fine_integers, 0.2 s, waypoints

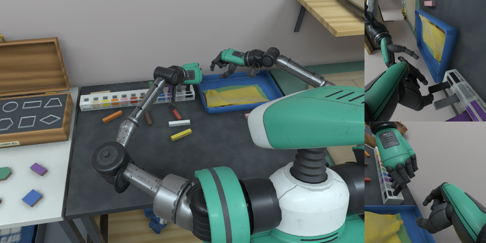R 724 29 904, 31 36 -88, 56 68 48, 17, tips 15 24 124, 15 69 126, 6 43 74, -10 40 66, -21 39 59. L 712 145 895, 79 -3 -61, 5 100 2, 13, tips 15 -27 124, 15 -66 126, 7 -43 74, -10 -41 65, -22 -40 58. Base. Camera -183 343 1593, 69 -13 -72, -18 -98 1
72415,2894,90382,9753,27178,6835,1680,1479,2420,12431,1529,6865,12580,632,4336,7450,-991,4000,6615,-2096,3915,5931,71167,14490,89451,639,22240,-38,1257,1538,-2717,12443,1513,-6639,12563,666,-4310,7386,-979,-4066,6492,-2161,-4013,5816,0,0,0

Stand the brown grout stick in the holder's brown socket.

72412,2897,90384,9752,27178,6834,1682,1530,2480,12359,1507,6887,12581,598,4340,7485,-931,4007,6585,-2141,3911,5894,71167,14494,89450,639,22240,-37,1254,1511,-2679,12438,1505,-6607,12560,661,-4320,7408,-980,-4070,6567,-2143,-3912,5930,22,0,0
